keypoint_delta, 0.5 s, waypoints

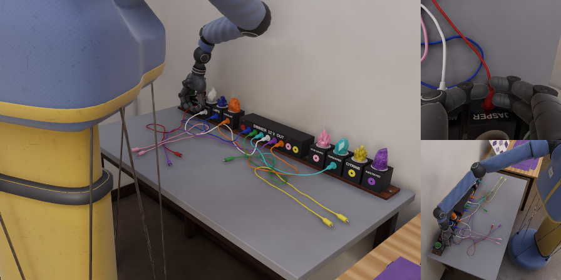R -76 682 1869, -20 98 9, -68 -20 70, 1, tips 0 -14 158, 15 7 160, -15 12 160. Base. Camera 723, 1 41 91, 100 -2 0

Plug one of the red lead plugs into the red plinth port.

R503500502505501495495498506t500495500i500511499m500506499 B500500500
